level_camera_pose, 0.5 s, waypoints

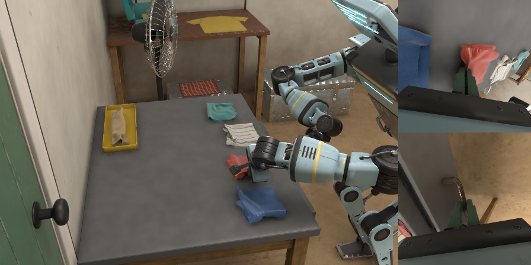R 331 876 1144, -56 82 -9, 81 57 14, 12. L 155 772 991, -10 79 60, -13 -61 78, 3. Base. Camera 1554, -1 53 85, 100 2 0
R583719536444582491581557514012 L539693498490579560487439578003 B500500500

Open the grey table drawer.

R610718541444582491581557514000 L539693498490579560487439578004
